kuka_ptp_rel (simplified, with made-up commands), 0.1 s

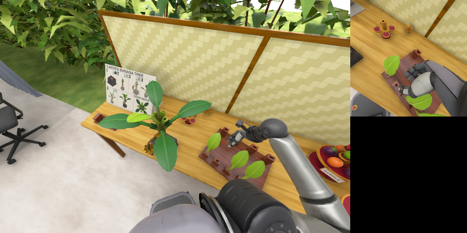R joints 128 132 62 134 -103 -90 59, 278 -341 230, -11 56 -82, 63 -60 -49, 26, tips 12 20 105, 18 59 105, 3 58 105, -10 58 102. Torso joints 838. Base. Camera 121 -24 744, 59 -18 -79, -29 -96 0

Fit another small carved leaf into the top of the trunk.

PTP_REL {A1 -0.17, A2 0.71, A3 -1.30, A4 -0.13, A5 -1.61, A6 1.32, A7 2.61}
